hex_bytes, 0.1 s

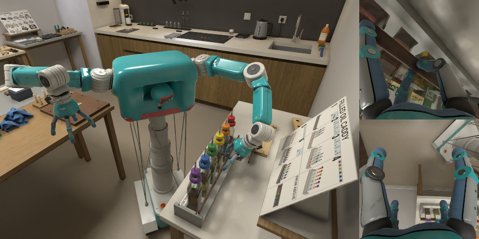R -416 487 655, 0 100 0, 95 0 32, 126, tips 0 -73 123, 72 0 123, 0 72 123, -72 0 123. L 220 698 707, -44 86 25, 75 51 -43, 3, tips 0 4 120, 86 0 117, 0 -13 126, -86 0 116. Base. Camera 1627, -1 57 82, 100 2 0

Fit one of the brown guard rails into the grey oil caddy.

8008008008008008000008008008008008008008008008008008008007FD7FC81481A80181DFFF800800800800800800800800800800800800800800800
